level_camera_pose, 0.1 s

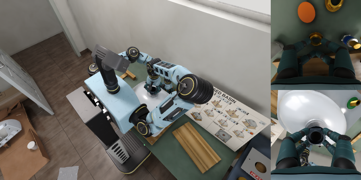R 65 739 531, 0 100 0, -94 0 34, 32, tips 19 -24 131, 19 24 131, -19 25 131, -19 -25 131. L 195 979 676, 0 100 0, 55 0 -83, 22, tips 19 19 130, 19 -19 131, -19 -6 126, -19 5 126. Base. Camera 1013, -6 81 58, 100 7 0
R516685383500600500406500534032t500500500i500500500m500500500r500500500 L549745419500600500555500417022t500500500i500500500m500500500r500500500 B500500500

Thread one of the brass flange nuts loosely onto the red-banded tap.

R516685383500600500406500534043t500493500i500508500m500507500r500493500 L545729422500600500556500417007t500481492i500531485m500513493r500486492
